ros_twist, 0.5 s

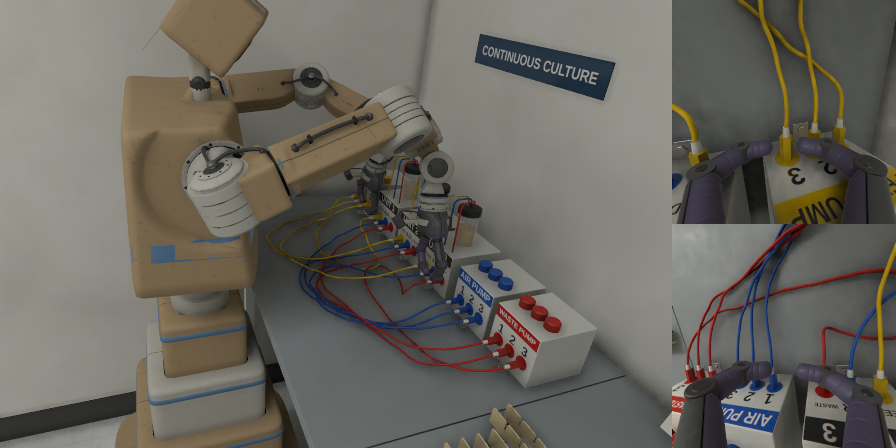R 457 -211 82, -5 -27 -96, 17 95 -28, 24, tips 0 -20 131, 0 20 131. L 502 235 35, 0 28 -96, 0 96 28, 24, tips 0 21 130, 0 -19 130. Base. Camera -59 -933 635, 34 82 -46, 94 -34 7

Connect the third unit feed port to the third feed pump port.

right_twist: {linear: {x: 0.000, y: 0.000, z: 0.000}, angular: {x: 0.00, y: 0.00, z: 0.00}}
right_gripper: {position: 0.024}
right_thumb: {thumb_x: 0.000, thumb_y: 0.000, thumb_z: 0.000}
right_index: {index_x: 0.000, index_y: 0.000, index_z: 0.000}
left_twist: {linear: {x: -0.015, y: -0.020, z: 0.054}, angular: {x: 0.00, y: 0.00, z: 0.00}}
left_gripper: {position: 0.024}
left_thumb: {thumb_x: 0.000, thumb_y: 0.000, thumb_z: 0.000}
left_index: {index_x: 0.000, index_y: 0.000, index_z: 0.000}
cmd_vel: {linear: {x: 0.000, y: 0.000}, angular: {z: 0.000}}
